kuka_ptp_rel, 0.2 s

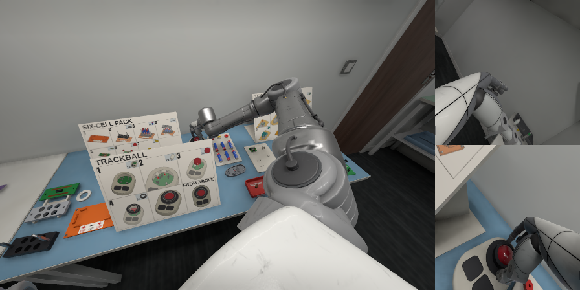R joints 57 77 -87 100 37 -38 78, 669 -452 55, 0 0 -100, 99 -15 0, 43, tips 12 9 134, 17 89 135, 7 48 68, -11 46 61. L joints 48 11 2 141 -67 -108 85, 458 414 513, 91 42 -9, 42 -91 0, 104, tips 9 10 133, 25 -112 135, 6 -113 135, -11 -113 131. Torso joints 735. Base. Head -46 43. Camera 113 -61 638, 50 -52 -69, -72 -70 0

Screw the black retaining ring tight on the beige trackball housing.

R: PTP_REL {A1 1.05, A2 0.90, A3 -1.61, A4 -0.75, A5 2.92, A6 5.55, A7 -7.47}
R: GRIP(47.2)
R: SET_thumb({thumb_x -0.1, thumb_y 1.2, thumb_z 0.1})
R: SET_index({index_x -0.3, index_y 0.9, index_z 0.1})
R: SET_middle({middle_x 0.0, middle_y -1.4, middle_z 5.0})
R: SET_ring({ring_x 0.0, ring_y -1.0, ring_z 4.0})
